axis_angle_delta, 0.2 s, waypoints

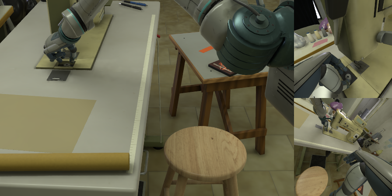R 480 19 976, 0 0 -100, 82 57 0, 93, tips 15 -10 122, 21 103 119, 4 105 123, -13 105 119, -28 101 98. L 670 515 795, 34 -20 -92, -54 -84 -2, 22, tips 15 -26 122, 24 -63 122, 6 -64 122, -8 -30 68, -18 -31 61. Camera -546 548 1351, 83 -21 -51, -24 -97 -1

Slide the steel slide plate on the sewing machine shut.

right position: 0.0 0.0 0.0; rotation: -0.11 -0.99 -0.04 0.1
left position: -2.9 0.8 1.5; rotation: -0.88 -0.37 -0.31 1.6; gripper: 2.2; thumb: 0.0 -0.2 0.0; index: 0.0 -0.2 0.1; middle: 0.0 -0.2 0.1; ring: -0.1 -0.1 0.4; little: 0.0 0.0 0.5
